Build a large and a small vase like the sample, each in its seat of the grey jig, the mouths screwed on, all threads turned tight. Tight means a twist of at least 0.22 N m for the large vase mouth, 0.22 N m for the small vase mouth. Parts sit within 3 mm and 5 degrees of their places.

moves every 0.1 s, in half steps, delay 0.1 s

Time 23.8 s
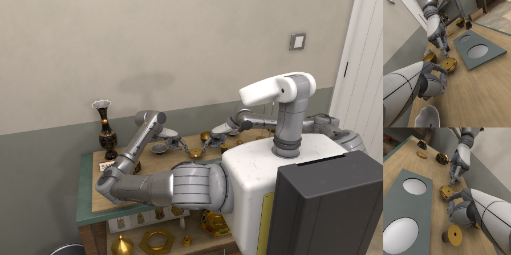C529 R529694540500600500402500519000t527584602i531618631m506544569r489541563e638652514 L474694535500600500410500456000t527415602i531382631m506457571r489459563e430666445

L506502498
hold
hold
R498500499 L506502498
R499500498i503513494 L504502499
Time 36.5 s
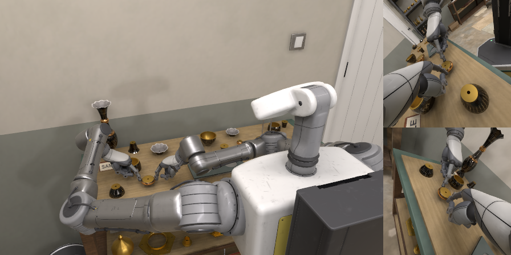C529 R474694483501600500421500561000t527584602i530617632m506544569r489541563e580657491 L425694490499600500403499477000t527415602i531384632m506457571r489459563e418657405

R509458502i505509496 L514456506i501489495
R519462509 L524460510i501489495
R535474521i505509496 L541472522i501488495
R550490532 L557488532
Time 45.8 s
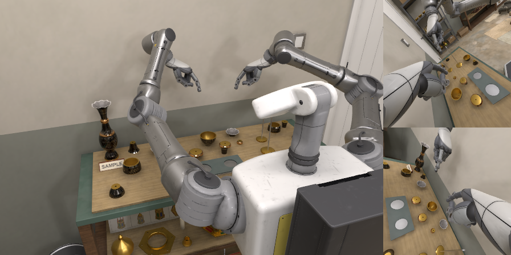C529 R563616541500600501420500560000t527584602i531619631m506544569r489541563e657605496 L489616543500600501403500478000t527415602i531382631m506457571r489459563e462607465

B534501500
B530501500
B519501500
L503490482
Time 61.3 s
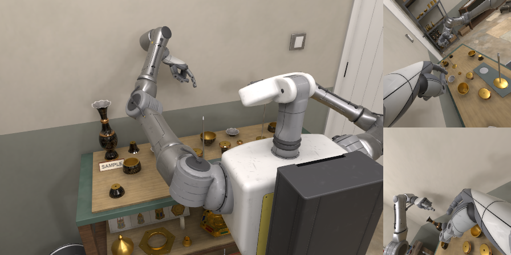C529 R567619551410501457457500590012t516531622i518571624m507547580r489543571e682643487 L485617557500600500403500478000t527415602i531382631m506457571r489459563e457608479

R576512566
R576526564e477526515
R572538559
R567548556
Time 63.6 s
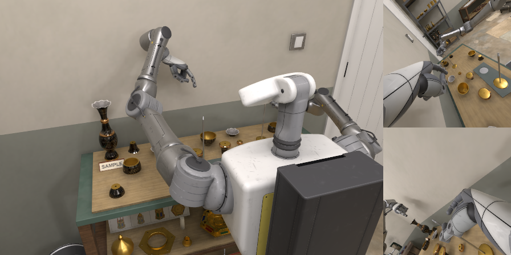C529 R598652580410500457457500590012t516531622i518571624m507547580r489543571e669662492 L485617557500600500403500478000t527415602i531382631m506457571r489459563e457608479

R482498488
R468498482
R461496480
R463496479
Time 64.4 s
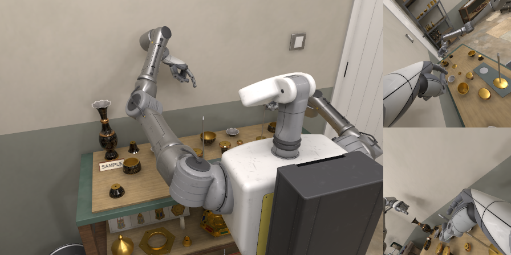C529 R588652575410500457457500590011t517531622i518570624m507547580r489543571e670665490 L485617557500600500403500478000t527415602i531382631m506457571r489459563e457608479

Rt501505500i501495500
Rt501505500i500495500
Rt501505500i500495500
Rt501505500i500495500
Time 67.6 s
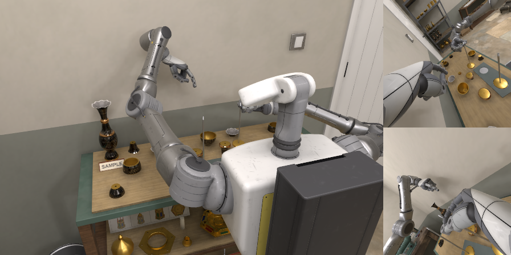C529 R549634530417500445445500583000t519544622i520558624m507549569r489546561e678652488 L485617557500600500403500478000t527415602i531382631m506457571r489459563e457608479

R463520456502496499500t501511495i501490495m500500499r500501499e490486515
R471528464500496500500e489498511
R480532474e488520503
R488532485500498500500e488526501
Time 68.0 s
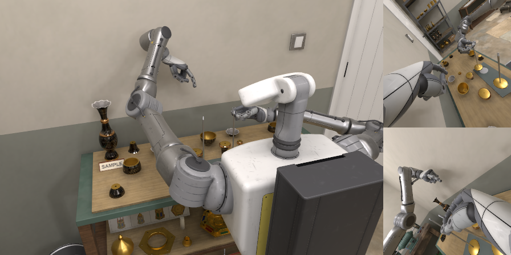C529 R542639521418500442442500582000t519544622i519558624m507549568r489547561e677649491 L485617557500600500403500478000t527415602i531382631m506457571r489459563e457608479

R493528489e489528499
R496522495e491528496
R497514497501498498500e491522498
R499506496e494514500
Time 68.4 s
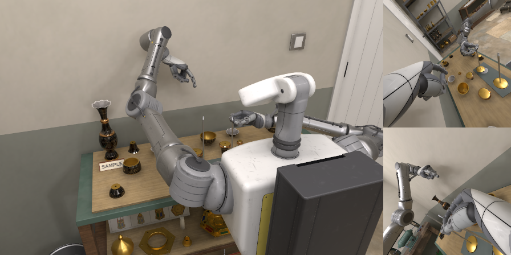C529 R541645520419500442442500581000t519544623i519558624m507549568r489547561e676654490 L485617558500600500403500478000t527415602i531382631m506457571r489459563e457608479

Rt501512494e496506501
hold
hold
R496500495
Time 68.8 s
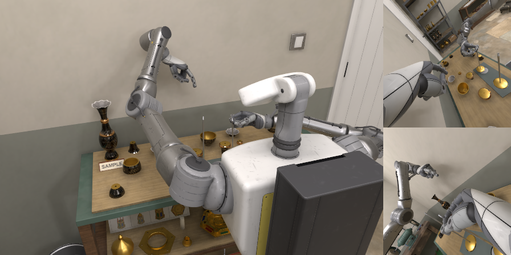C529 R541646520419500441441500581000t519544622i519558624m507549568r489547561e676655490 L485617557500600500403500478000t527415602i531382631m506457571r489459563e457608479

R495504491
R495506489
R497506490
R498504492
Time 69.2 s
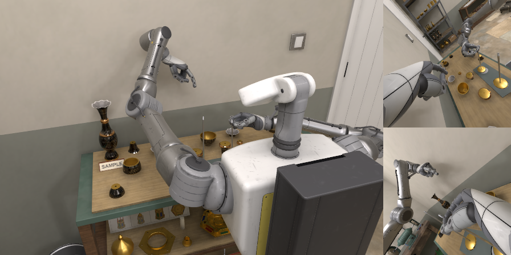C529 R540647518419500441441500581000t519544622i519558624m507549568r489547561e676656490 L485617557500600500403500478000t527415602i531382631m506457571r489459563e457608479

R499504496t501509496i501492496
R497504497t500503499i500497499
R498504499500500500500t500499500i500501500
hold
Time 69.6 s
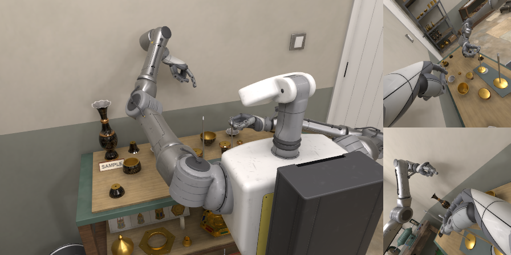C529 R540648518419500441441500581000t519544623i519559624m507549568r489547561e676656489 L485617557500600500403500478000t527415602i531382631m506457571r489459563e457608479

Rt500499500i500501500
R499498496t500498500i500501500m500500501r500500501
Rt499495500i499505500m500501504r500498505
Rt499492500i499508500m500500506r500499505
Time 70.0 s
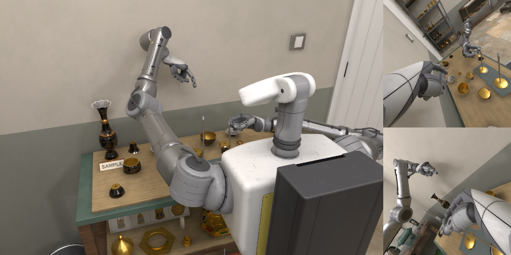C529 R540649518419500441441500581000t518541623i519561624m507549569r489546562e675657489 L485617557500600500403500478000t527415602i531382631m506457571r489459563e457608479

Rt499490500i499510500m500499504r500499506
Rt499492500m499497506r500499505
Rm499499505r500498504
R502498499m500500505r500498503
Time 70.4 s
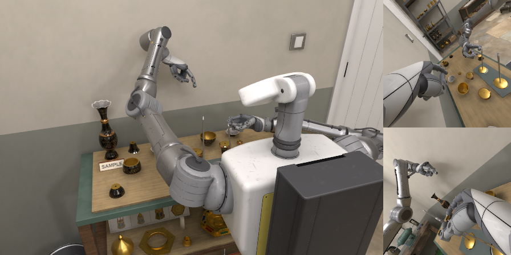C529 R540649518419500441441500581011t516531622i518571624m507547577r489544569e675657489 L485617557500600500403500478000t527415602i531382631m506457571r489459563e457608479

R517498510r500499502
R535498523t500499500i500501500m500500502
R551498534502500499500t499495500i499504500
R557502540503500497500t499494500i499505500
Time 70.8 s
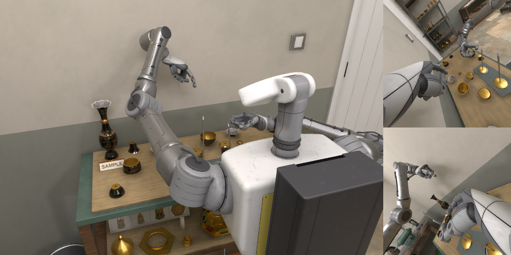C529 R547649523419501441441500581014t516529623i518572624m507547580r489543571e677662485 L485617557500600500403500478000t527415602i531382631m506457571r489459563e457608479

R546518533511500487500
R531536521518500474500e514468505
R510552508521500469500e510458514
R495562497523500469500e501462518
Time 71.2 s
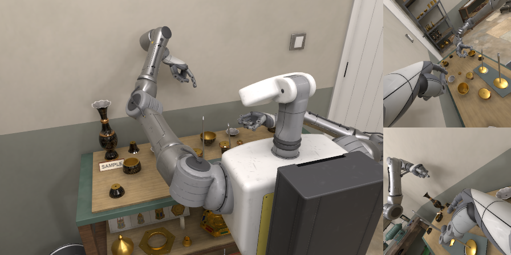C529 R555655529420516442442500581020t515525623i517576624m507547580r489543571e679660483 L485617557500600500403500478000t527415602i531382631m506457571r489459563e457608479

R488566493523500469500e499464519
R487566491523500469500e495466520
R490566492524500468500
R492568494524500468500
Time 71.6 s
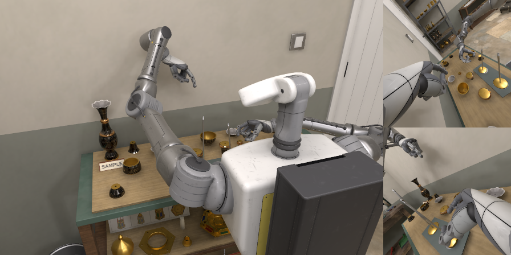C529 R553671528427543447441500581021t515525623i517576624m507547580r489543571e680652486 L485617557500600500403500478000t527415602i531382631m506457571r489459563e457608479

R492566494523500469500
R493566496523502469500
R490560492521502471500
R484550486518500476500
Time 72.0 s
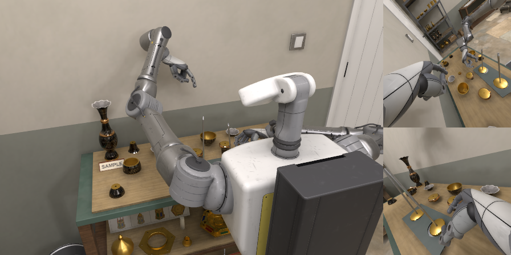C529 R552687528440566456441500581021t515525623i517576624m507547580r489543571e678652489 L485617557500600500403500478000t527415602i531382631m506457571r489459563e457608479

R479538483514500484500
R479526483509500489500
R481514484
R486506487501500498500
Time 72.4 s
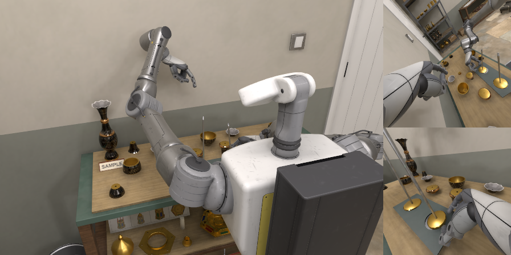C529 R548695525448576462441500581021t515525623i517576624m507547580r489543571e673660490 L485617557500600500403500478000t527415602i531382631m506457571r489459563e457608479

R487502489
R489500489
R489498489
R489498491
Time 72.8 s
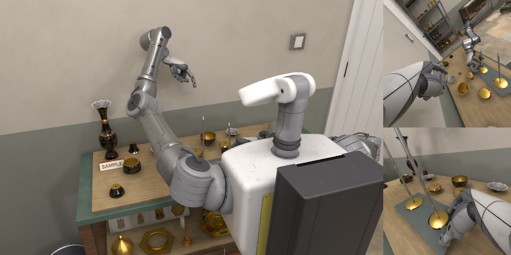C529 R546696523448577462441500581021t515525623i517577624m507547580r489543571e671663490 L485617557500600500403500478000t527415602i531382631m506457571r489459563e457608479

R489498491
R490498492
R494498493
hold
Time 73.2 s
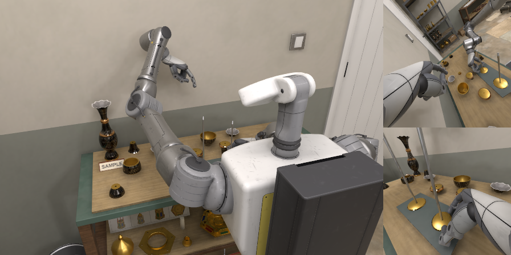C529 R544696522448577462441500581021t515525623i517577624m507547580r489543571e669664491 L484617557500600500403500478000t527415602i531382631m506457571r489459563e457608479

R499498498
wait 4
R499500498
hold
hold
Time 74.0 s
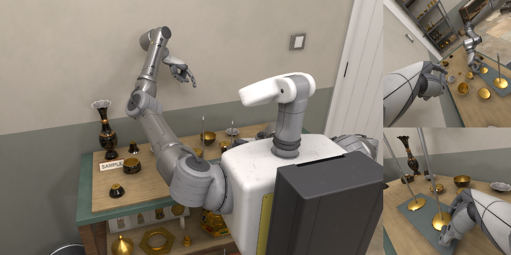C529 R544696522448577462441500581021t515525623i517577624m507547580r489543571e669665491 L485617557500600500403500478000t527415602i531382631m506457571r489459563e457608479

hold
R512480507
R525462516
R533448522
R536444525
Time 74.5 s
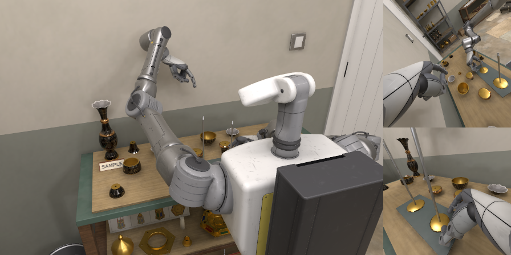C529 R546693524448577462441500581021t515525623i517577624m507547580r489543571e671660491 L484617557500600500403500478000t527415602i531382631m506457571r489459563e457608479

R531450523
R523462514
R512480505
hold
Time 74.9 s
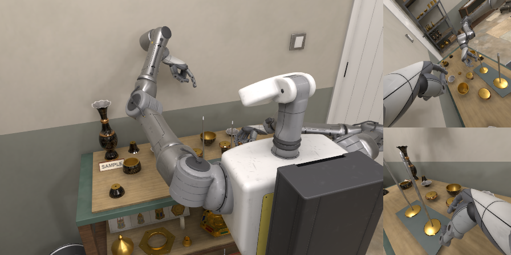C529 R553683529448577462441500581021t515525623i517577624m507547580r489543571e676649491 L485617557500600500403500478000t527415602i531382631m506457571r489459563e457608479

R499498498
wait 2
Rt499497503i499505504
Rt497488509i498516510
Rt495476512i499527511
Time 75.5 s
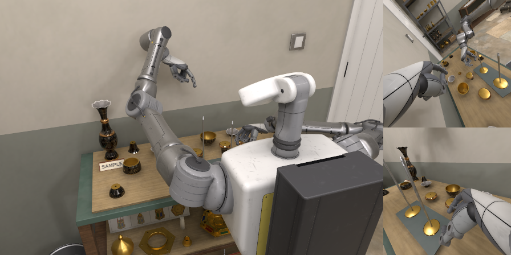C529 R554682529448577462441500581022t515524623i517578625m507547580r489543571e677648491 L485617557500600500403500478000t527415602i531382631m506457571r489459563e457608479

Rt495472507i501527505
Rt496478501i501515501
Ri501508498
Rt499495499i500503499
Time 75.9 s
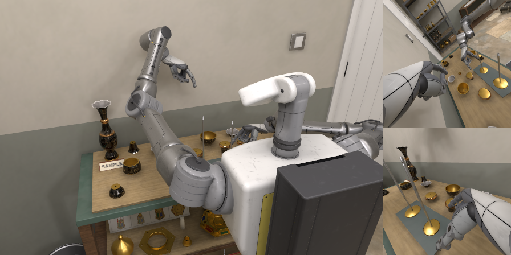C529 R554682529448577462441500581067t509495634i516609635m507547580r489543571e677648491 L485617557500600500403500478000t527415602i531382631m506457571r489459563e457608479

hold
Ri500501500
R502498499t500502500i500493501
R519498509501502498500t501505501i500489502
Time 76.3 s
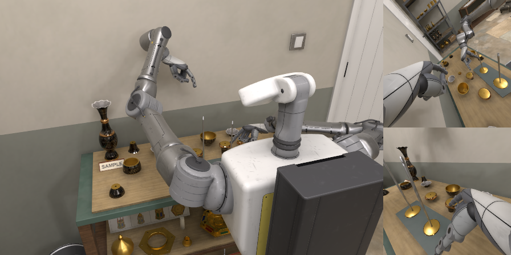C529 R554682529448577462441500581073t509490633i516612634m507547580r489543571e677648491 L485617557500600500403500478000t527415602i531382631m506457571r489459563e457608479

R539498520503502495500t501508501i500487501
R559498534505502495500t502509500i500489500
R572498542505504495500t502510500i500490500
R581498546504506493500t502509500i500496500
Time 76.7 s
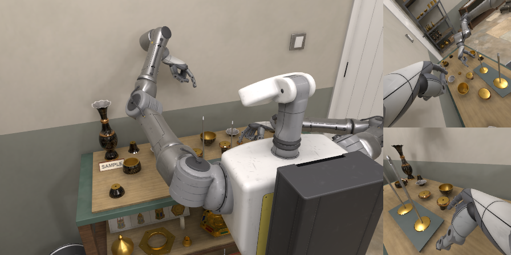C529 R564682535450579465443500582055t510500634i516596635m507547580r489543571e681643489 L485617557500600500403500478000t527415602i531382631m506457571r489459563e457608479

R586496547506506490500t502510500i500496500
R586494547506504490500t500503500i500496500
R586492547506504490500t500507500i501489499m500500497r500500498
R586492549506504490500t500501500i500499500m500500501r500500501
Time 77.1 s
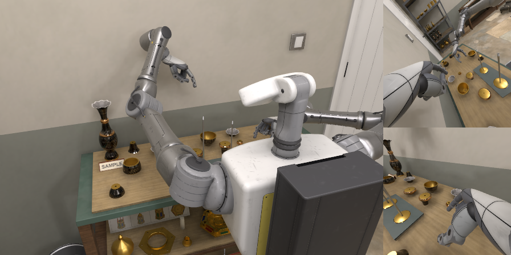C529 R585682547454584470446500584041t512510634i517588635m507547580r489543571e689632482 L485617557500600500403500478000t527415602i531382631m506457571r489459563e457608479

R584490549504504491500t500502500i499500500m500500501r500500501e511468489
R584488547504504491500i499505500r500500501e508472492
R584486547506506490500
R586486547506506490500
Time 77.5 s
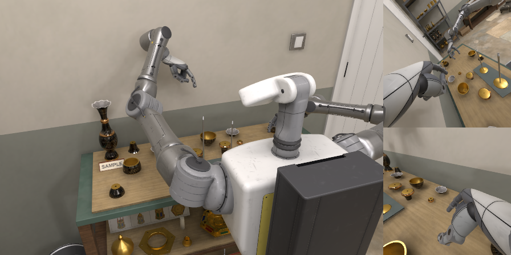C529 R602680557458587474449501586040t512511634i516589635m507547580r489543572e691627480 L485617558500600500403500478000t527415602i531382631m506457571r489459563e457608479

R586486547506504490500
R586486549506504490500
R584486547506506490500
R584488547506506492500
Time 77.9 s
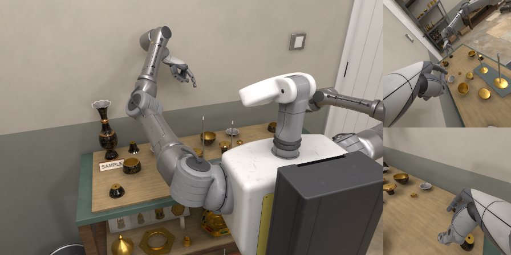C529 R623678570463591479453501588041t512512634i516590635m507547580r489543571e692624478 L485617558500600500403500478000t527415602i531382631m506457571r489459563e457608479

R581492546506504492500
R574506542504504491500
R559518534504504491500
R530532517504504493500
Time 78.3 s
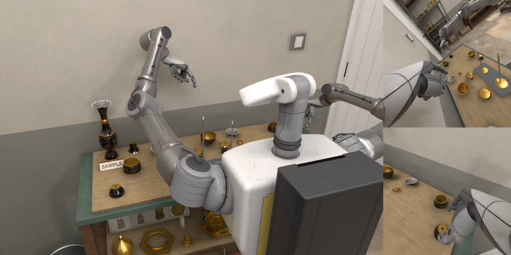C529 R638678578467593483455500589041t512512634i516590635m507547580r489543571e691626480 L485617557500600500403500478000t527415602i531382631m506457571r489459563e457608479

R507536504
R497522497
R497506497501500498500
hold
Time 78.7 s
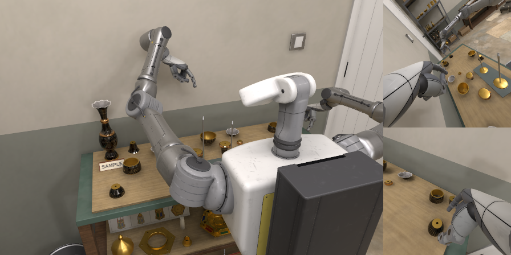C529 R641684580469594485456500590041t512512634i516590635m507547580r489543571e690629480 L485617557500600500403500478000t527415602i531382631m506457571r489459563e457608479

hold
R492516494e495506505
R485534492e494512508
R482544488
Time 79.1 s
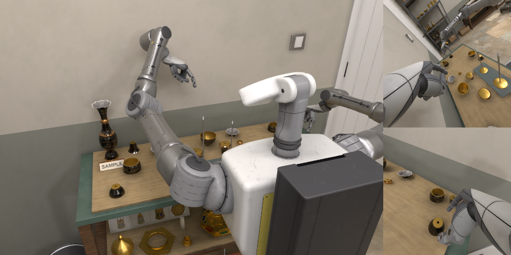C529 R639688580469594485456500590041t512512634i516590635m507547580r489543571e690629481 L485617557500600500403500478000t527415602i531382631m506457571r489459563e457608479

R483544490
R487534491
R490522492i500498500
R495512495t500503500i500495500
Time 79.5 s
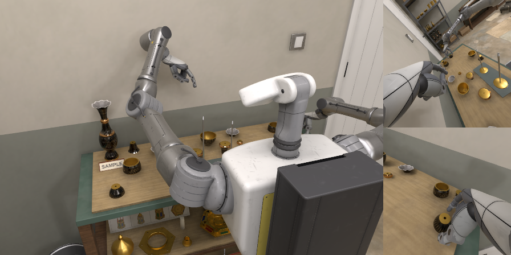C529 R637696578469594485456500590040t512512634i516590635m507547580r489543571e690633481 L485617558500600500403500478000t527415602i531382631m506457571r489459563e457608479

R497504497i500494500
Ri500495500
Rt500502500i500495500
Ri500495500
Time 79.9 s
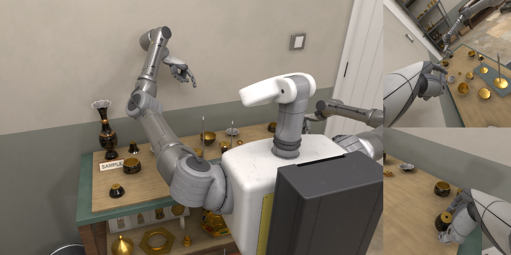C529 R636697578469594485456500590035t513514634i516584635m507547580r489543571e690633481 L485617557500600500403500478000t527415602i531382631m506457571r489459563e457608479

Rt500502500i500495500
Rt500503500i500495500
Rt500503500i500495500
Rt501504500i500501500
Rt500503500i501497500
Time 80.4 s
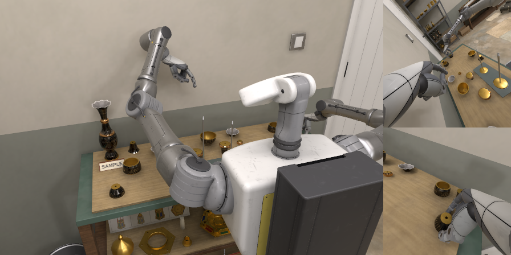C529 R636697578469594485456500590030t513517634i516579636m507547580r489543571e690633481 L485617557500600500403500478000t527415602i531382631m506457571r489459563e457608479

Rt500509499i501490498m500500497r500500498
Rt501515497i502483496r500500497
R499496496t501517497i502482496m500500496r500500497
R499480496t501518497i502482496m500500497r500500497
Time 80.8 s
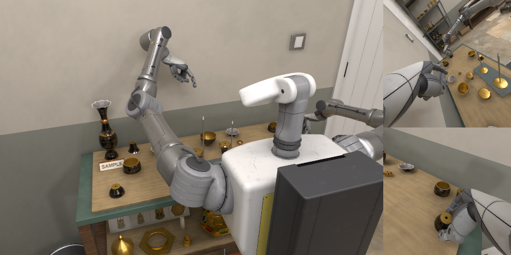C529 R636697578469594485456500590028t513518634i517577635m507547578r489543569e690633481 L485617557500600500403500478000t527415602i531382631m506457571r489459563e457608479

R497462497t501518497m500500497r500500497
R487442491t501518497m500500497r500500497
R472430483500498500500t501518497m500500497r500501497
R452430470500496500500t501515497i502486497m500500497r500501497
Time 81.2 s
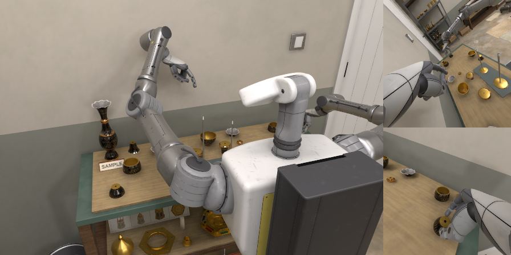C529 R635689577470594485456500590010t515530632i518565633m507547574r489544565e690630480 L485617558500600500403500478000t527415602i531382631m506457571r489459563e457608479

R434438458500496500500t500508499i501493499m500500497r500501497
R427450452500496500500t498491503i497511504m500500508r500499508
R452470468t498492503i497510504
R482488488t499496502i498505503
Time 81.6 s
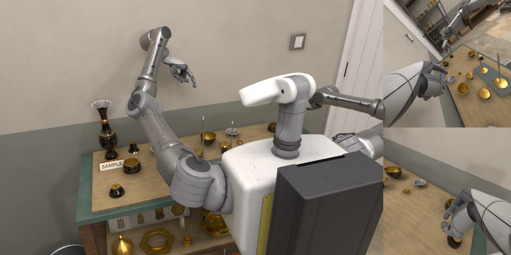C529 R621676568471594485454500589010t515531634i517567635m507546578r489543570e692622477 L484617557500600500403500478000t527415602i531382631m506457571r489459563e457608479

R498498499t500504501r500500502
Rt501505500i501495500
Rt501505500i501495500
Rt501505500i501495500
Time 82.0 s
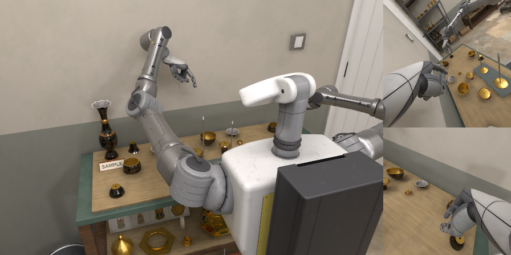C529 R621676569470594484453500589005t516534634i517564636m507547580r489543572e692623478 L485617558500600500403500478000t527415602i531382631m506457571r489459563e457608479

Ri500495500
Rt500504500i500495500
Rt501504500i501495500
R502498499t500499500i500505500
